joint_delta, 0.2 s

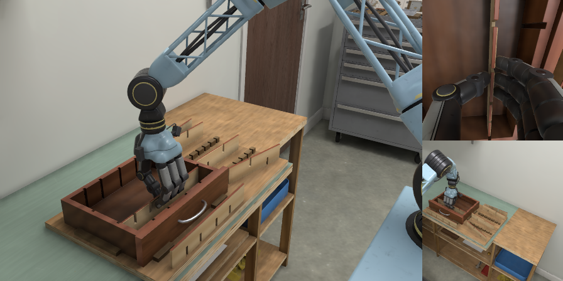R joints 25 46 41 103 -37 51 -149, 694 50 81, -10 0 -99, -99 -5 10, 1, tips 0 -15 175, 30 10 178, 0 10 178, -30 10 178. Torso joints 468. Base. Camera 60 725 700, 52 -73 -45, -81 -59 1

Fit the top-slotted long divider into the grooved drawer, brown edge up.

R500500500500500500500501t500500500i500501500m500501500r500501500 B500500500
